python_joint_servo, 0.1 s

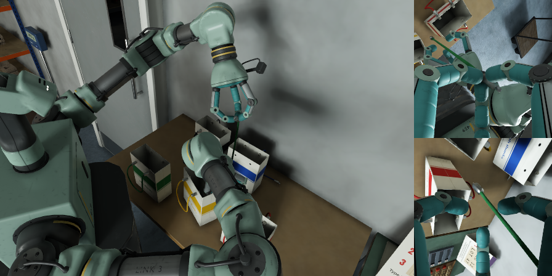R joints 110 29 -96 122 -128 87 -126, 492 -41 1161, 45 21 -87, 83 25 49, 40, tips 0 -28 132, 24 14 132, -24 14 132. L joints 116 20 -73 77 -92 101 -25, 501 -33 1387, 8 -58 -81, 44 -71 55, 7, tips 0 12 132, 8 -5 131, -10 -8 133. Torso joints 453. Base. Camera 224 -480 1801, 29 67 -68, 94 -35 6
right.servo_j([1.914, 0.506, -1.677, 2.127, -2.227, 1.521, -2.207])
right.gripper.move(0.040)
right.move_thumb(0.000, -0.028, 0.132)
right.move_index(0.024, 0.014, 0.132)
right.move_middle(-0.024, 0.014, 0.132)
left.servo_j([2.021, 0.342, -1.282, 1.352, -1.598, 1.762, -0.436])
left.gripper.move(0.007)
left.move_thumb(0.000, 0.012, 0.132)
left.move_index(0.008, -0.005, 0.131)
left.move_middle(-0.010, -0.008, 0.133)
torso.move(0.453)
base.move(0.000, 0.000, 0.000)

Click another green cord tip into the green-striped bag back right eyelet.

right.move_thumb(0.000, -0.028, 0.133)
right.move_middle(-0.025, 0.014, 0.132)
left.gripper.move(0.000)
left.move_thumb(0.000, 0.009, 0.130)
left.move_index(0.007, -0.004, 0.131)
left.move_middle(-0.006, -0.003, 0.129)
